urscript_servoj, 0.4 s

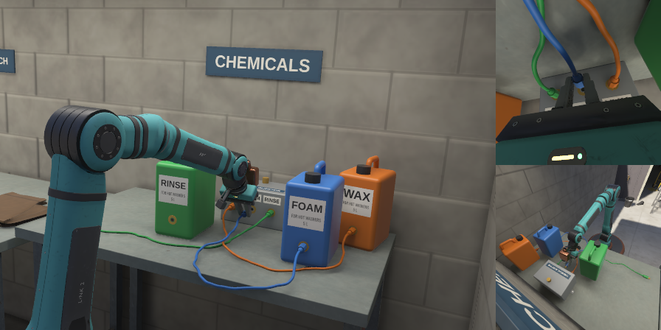R joints -10 4 104 7 36 -11, 801 145 67, 57 17 -81, -29 96 0, 19. Camera -329 -780 520, 76 62 -20, 64 -77 6
servoj([-0.1727, 0.0673, 1.8237, 0.1195, 0.6198, -0.1944])
rq_move(211)

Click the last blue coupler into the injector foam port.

servoj([-0.1764, 0.0830, 1.8044, 0.1045, 0.6313, -0.1722])
rq_move(255)
